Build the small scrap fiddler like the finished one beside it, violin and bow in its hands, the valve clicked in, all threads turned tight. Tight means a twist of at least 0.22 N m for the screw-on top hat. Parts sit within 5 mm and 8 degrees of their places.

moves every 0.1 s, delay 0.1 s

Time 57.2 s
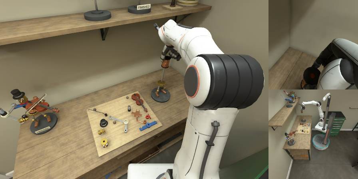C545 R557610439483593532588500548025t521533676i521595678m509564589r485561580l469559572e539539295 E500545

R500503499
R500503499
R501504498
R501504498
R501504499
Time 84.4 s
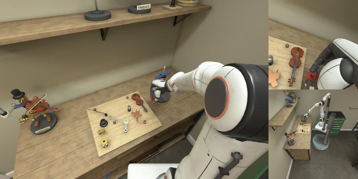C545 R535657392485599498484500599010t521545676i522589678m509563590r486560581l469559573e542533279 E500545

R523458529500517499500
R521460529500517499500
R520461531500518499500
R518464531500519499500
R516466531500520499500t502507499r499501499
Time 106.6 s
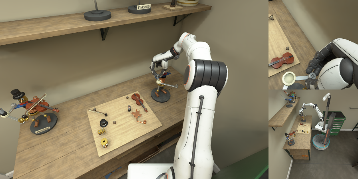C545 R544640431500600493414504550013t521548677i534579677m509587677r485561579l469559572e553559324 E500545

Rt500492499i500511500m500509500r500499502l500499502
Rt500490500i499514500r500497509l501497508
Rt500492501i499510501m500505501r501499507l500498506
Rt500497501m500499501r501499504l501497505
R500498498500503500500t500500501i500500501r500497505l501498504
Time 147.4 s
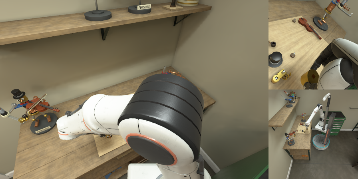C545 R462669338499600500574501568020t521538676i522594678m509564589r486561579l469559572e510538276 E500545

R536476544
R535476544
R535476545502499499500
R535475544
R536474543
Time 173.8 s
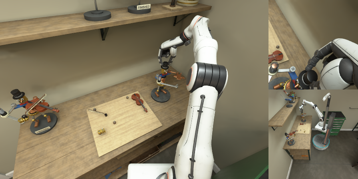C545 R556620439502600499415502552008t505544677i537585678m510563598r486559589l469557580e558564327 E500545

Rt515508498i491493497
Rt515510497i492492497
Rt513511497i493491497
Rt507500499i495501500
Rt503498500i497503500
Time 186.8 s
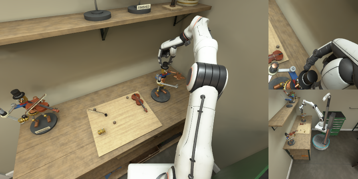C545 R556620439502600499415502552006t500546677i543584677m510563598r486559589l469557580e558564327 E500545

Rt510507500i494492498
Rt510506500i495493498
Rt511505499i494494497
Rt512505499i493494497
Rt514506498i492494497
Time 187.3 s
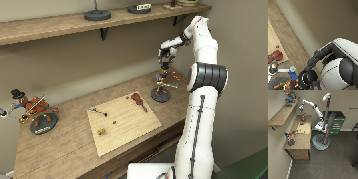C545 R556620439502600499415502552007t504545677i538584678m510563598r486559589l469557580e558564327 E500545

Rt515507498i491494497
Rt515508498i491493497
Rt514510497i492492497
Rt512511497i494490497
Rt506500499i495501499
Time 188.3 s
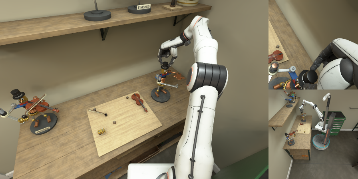C545 R556620438502600499415502552023t520535677i524595678m510563598r486559589l469557580e558564327 E500545

Rt481510500i518490500
Rt489511499i510490499
Rt500511499i501490498
Rt507512499i494489498
Rt509511499i493489497
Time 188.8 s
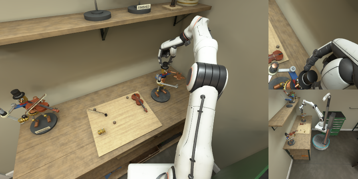C545 R556620439502600499415502552004t501547676i542582677m510563598r486559589l469557580e558564327 E500545

Rt510506500i495493498
Rt511505500i495494498
Rt512505499i494495497
Rt513505498i492495497
Rt514506498i491494497
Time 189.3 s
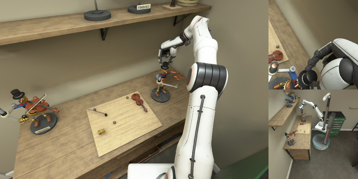C545 R556620439502600499415502552008t505545677i538584678m510563598r486559589l469557580e558564327 E500545

Rt515507498i491493497
Rt514509497i491492497
Rt513511497i493491497
Rt511512497
R500499498t504499500i497503500
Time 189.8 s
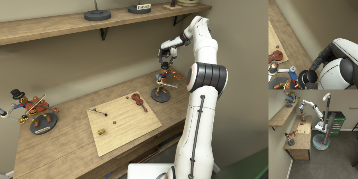C545 R556620439502600499415502552016t519539677i523590678m510563598r486559589l469557580e558564327 E500545

Rt502496500i499505500
Rt499496500i501505500
Rt492498500i508502500
Rt484503500i516496500
Rt480509500i518491500
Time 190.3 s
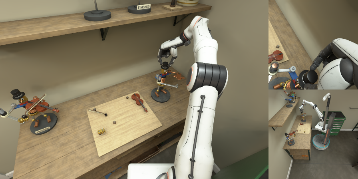C545 R556620438502600499415502552022t516535677i527595678m510563598r486559589l469557580e558564327 E500545

Rt485511500i513490500
Rt495511499i504490499
Rt505511499i497489498
Rt509511499i493489497
Rt510507500i494492498
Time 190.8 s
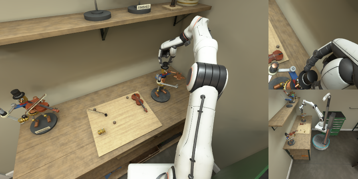C545 R556620439502600499415502552003t501548676i542582677m510563598r486559589l469557580e558564327 E500545

Rt511506500i495493498
Rt512505499i494494497
Rt513505499i493494497
Rt514506498i491494497
Rt515507498i491494497
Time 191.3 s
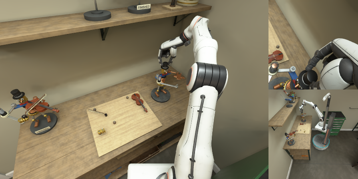C545 R556620439502600499415502552009t506543677i536586678m510563598r486559589l469557580e558564327 E500545

Rt515509497i491493496
Rt514510497i493491497
Rt512511497i495490497
Rt505499500i496501500
Rt503496500i498504500
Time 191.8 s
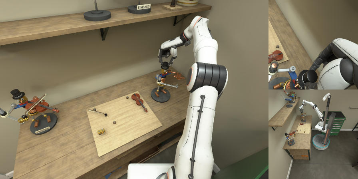C545 R556620439502600499415502552016t520539677i523591678m510563598r486559589l469557580e558564327 E500545

Rt501496500i500505500
Rt495497500i505503500
Rt487501500i513499500
Rt480507500i518493500
Rt482510500i517490500
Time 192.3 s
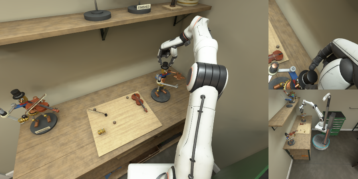C545 R556620438502600499415502552022t513536677i531594678m510563598r486559589l469557580e558564327 E500545

Rt491511499i508490499
Rt501511499i499490498
Rt508512499i493489497
Rt511508500
Ri495493498
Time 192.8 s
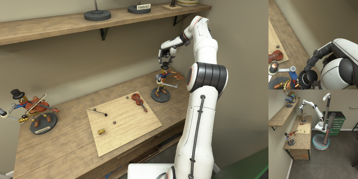C545 R556620438502600499415502552003t501548676i541582677m510563598r486559589l469557580e558564327 E500545

Rt511506500i495494498
Rt512505499i493494498
Rt514505498i492494497
Rt515506498i491494497
Rt515508497i491493496
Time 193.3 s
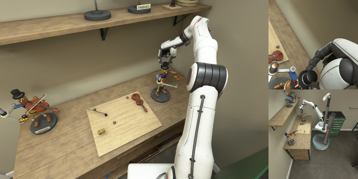C545 R556620439502600499415502552011t507542677i534586678m510563598r486559589l469557580e558564327 E500545

Rt515510497i492492497
Rt513511497i494491497
Rt507500500i495501500
Rt504498500i498503500
Rt502496500i499505500
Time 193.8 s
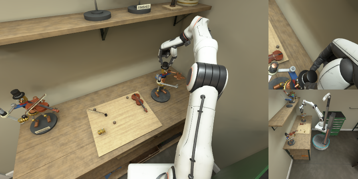C545 R556620439502600499415502552018t521538677i522591678m510563598r486559589l469557580e558564327 E500545

Rt498497500i502503500
Rt490500500i510500500
Rt482505500i517495500
Rt480510500i518491500
Rt487510499i511490499
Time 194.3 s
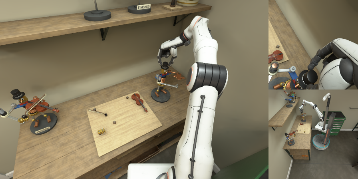C545 R556620438502600499415502552018t508538677i536592678m510563598r486559589l469557580e558564327 E500545

Rt498511499i503490499
Rt507511499i496489498
Rt509511499i493489497
Rt510507500i494493498
Rt510506500i494494498
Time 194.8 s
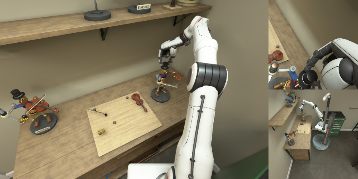C545 R556620438502600499415502552003t501548676i541581677m510563598r486559589l469557580e558564327 E500545

Rt512505499i494494497
Rt513506499i493495497
Rt514506498i491494497
Rt515507498i491494497
Rt514509497i491492497
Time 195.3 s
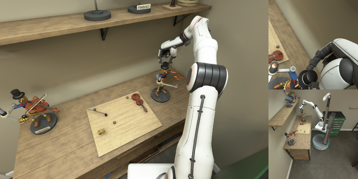C545 R556620439502600499415502552012t510542677i532587678m510563598r486559589l469557580e558564327 E500545

Rt513511497i493491497
Rt511512497i495490497
Rt505499500i497502500
Rt503496500i499505500
Rt501496500i501505500
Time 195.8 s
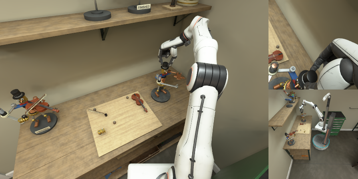C545 R556620439502600499415502552018t521538677i522592678m510563598r486559589l469557580e558564327 E500545

Rt494498499i507502499
R500500499t485503500i514497500
Rt480508500i519492500
Rt483510500i515491500
Rt493510499i506491499
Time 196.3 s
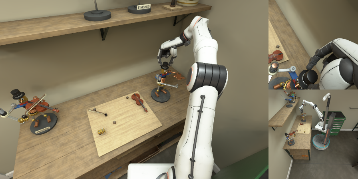C545 R556620439502600499415502552015t504540677i540590678m510563598r486559589l469557580e558564327 E500545

Rt503511499i497490498
Rt509512499i494488497
Rt510508500i494491498
Rt510506500i495493498
Rt511506499i494494497
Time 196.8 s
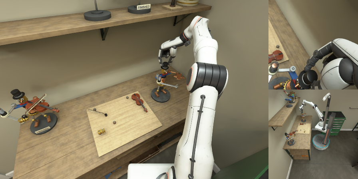C545 R556620439502600499415502552004t502547677i541582678m510563598r486559589l469557580e558564327 E500545

Rt512506499i492494497
Rt514506498i491494497
Rt515507498i491494497
Rt515508497i492493497
Rt514510497i492491497
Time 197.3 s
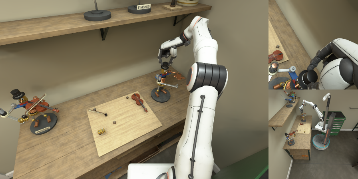C545 R556620439502600499415502552014t512541677i531588678m510563598r486559589l469557580e558564327 E500545

Rt512511497i494490497
Rt505500500i495501500
Rt503497500i498503500
Rt501496500i499505500
Rt497497500i504503500
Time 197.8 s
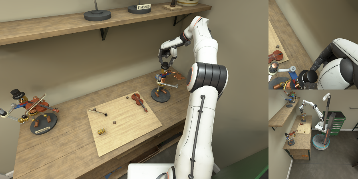C545 R556620438502600499415502552019t521537677i522593678m510563598r486559589l469557580e558564327 E500545

Rt488500500i511500500
Rt481506500i518494500
Rt481510500i518491500
Rt489511499i510490499
Rt500511499i501490498
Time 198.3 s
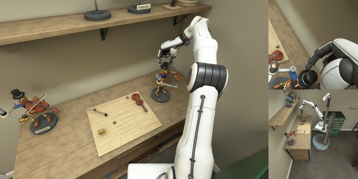C545 R556620439502600499415502552012t501542677i542588678m510563598r486559589l469557580e558564327 E500545

Rt508511499i495489497
Rt509511499i493489497
Rt510506500i495493498
Rt510505500i494494498
Rt512505499i493494497
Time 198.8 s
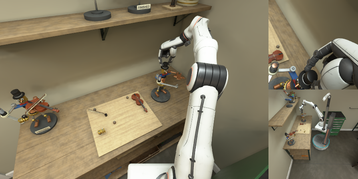C545 R556620439502600499415502552003t502548676i540582677m510563598r486559589l469557580e558564327 E500545

Rt514505498i492495497
Rt515506498i491494497
Rt515507498i491493497
Rt515509497i492492497
Rt513511497i493491497
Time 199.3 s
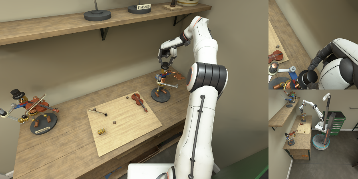C545 R556620439502600499415502552015t513540677i529589678m510563598r486559589l469557580e558564327 E500545

Rt511512497
Rt504499500i497502500
Rt502496500i499505500
Rt499496500i501504500
Rt492498500i508502500
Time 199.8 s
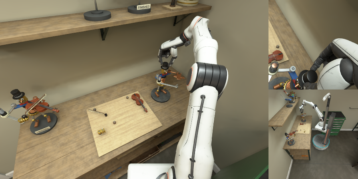C545 R556620438502600499415502552020t522536677i522594678m510563598r486559589l469557580e558564327 E500545

Rt484503500i516497500
Rt480509500i519492500
Rt485511500i513490500
Rt495511499i504490499
Rt505511499i497489498
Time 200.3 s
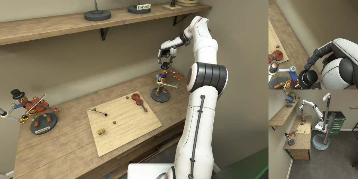C545 R556620439502600499415502552009t500544677i543586678m510563598r486559589l469557580e558564327 E500545

Rt509511499i494488497
Rt510507500i495492498
Rt510506500i494493498
Rt511505499i493494497
Rt513505499i492495497
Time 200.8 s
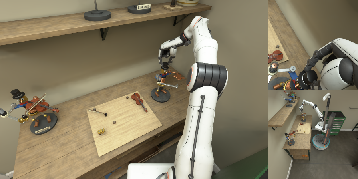C545 R556620439502600499415502552004t503547677i540583678m510563598r486559589l469557580e558564327 E500545

Rt514506498i491495497
Rt515507498i491494497
Rt515508497i491492497
Rt514510497i493491497
Rt512512497i495490497
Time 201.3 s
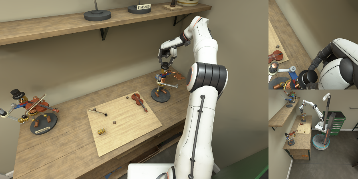C545 R556620439502600499415502552016t515539677i527590678m510563598r486559589l469557580e558564327 E500545

Rt505500500i496501500
Rt503497500i498504500
Rt501496500i500504500
Rt495497499i505503499
Rt486501500i513499500
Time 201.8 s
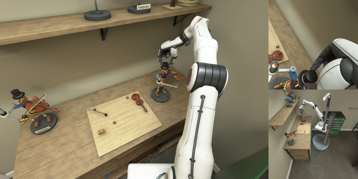C545 R556620438502600499415502552022t522536677i522594678m510563598r486559589l469557580e558564327 E500545

Rt480507500i518494500
Rt482510500i517490500
Rt492511499i509490499
Rt502511499i500490498
Rt508512499i493489497
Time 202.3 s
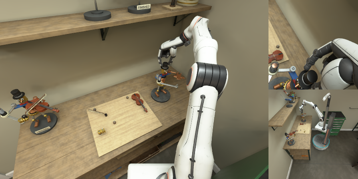C545 R556620439502600499415502552007t500546676i544584677m510563598r486559589l469557580e558564327 E500545

Rt510508500
Rt510507500
Rt511506500i495493498
Rt512506499i493494498
Rt513506498i491494497
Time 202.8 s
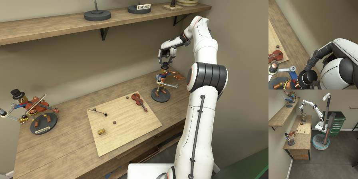C545 R556620439502600499415502552006t504546677i539583678m510563598r486559589l469557580e558564327 E500545

Rt515506498i491494497
Rt515508497i491493496
Rt515510497i492492497
Ri493491497
Rt507500500i495501500
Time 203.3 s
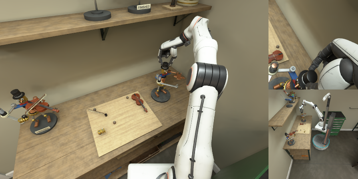C545 R556620439502600499415502552016t517539677i526590678m510563598r486559589l469557580e558564327 E500545

Rt503498500i497503500
Rt502496500i499505500
Rt498497500i502503500
Rt490499500i510501500
Rt482505500i517495500
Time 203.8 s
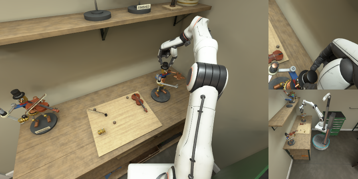C545 R556620438502600499415502552022t520535677i523595678m510563598r486559589l469557580e558564327 E500545

Rt481509500i519491500
Rt488510499i512490499
Rt498511499i503490499
Rt506511499i495489498
Rt509511499i493489497
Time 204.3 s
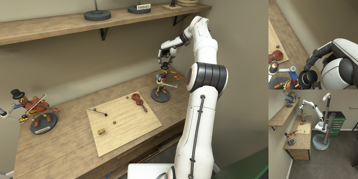C545 R556620439502600499415502552004t501547676i543582677m510563598r486559589l469557580e558564327 E500545

Rt509507500i494493498
Rt510506500i494493498
Rt511505499i493494497
Rt513505499i493494497
Rt514506498i491494497
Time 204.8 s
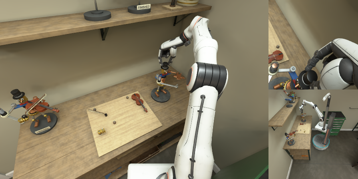C545 R556620439502600499415502552007t505545677i537584678m510563598r486559589l469557580e558564327 E500545

Rt515507498i491494497
Rt515509497i491492496
Rt513511497i493491497
Rt510512497i495490497
Rt504499500i497502500
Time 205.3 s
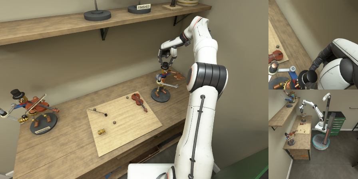C545 R556620439502600499415502552016t519539677i524590678m510563598r486559589l469557580e558564327 E500545

Rt502496500i499504500
Rt500496500i501504500
Rt494498500i507502500
Rt485502500i514498500
Rt480508500i518493500
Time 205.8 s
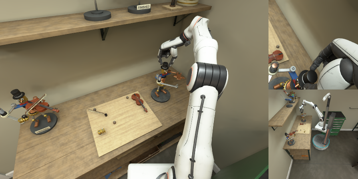C545 R556620438502600499415502552022t518535677i526595678m510563598r486559589l469557580e558564327 E500545

Rt483510500i515491500
Rt493510499i506490499
Rt503511499i498489498
Rt509512499i494488497
Rt510507500i494492498
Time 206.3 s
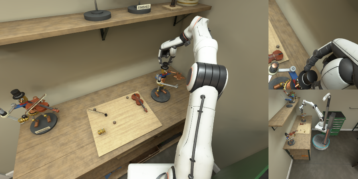C545 R556620439502600499415502552003t501548676i542582677m510563598r486559589l469557580e558564327 E500545

Rt510506500
Rt511505499i494494497
Rt512505499i493494497
Rt514506498i492495497
Rt515507498i491494497
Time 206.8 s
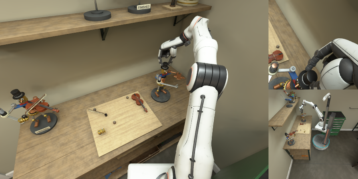C545 R556620439502600499415502552009t506544677i537585678m510563598r486559589l469557580e558564327 E500545

Rt515508498i491493497
Rt514510497i491492497
Rt513511497i494490497
Rt507500499i496501500
R500499498t503497500i498503500
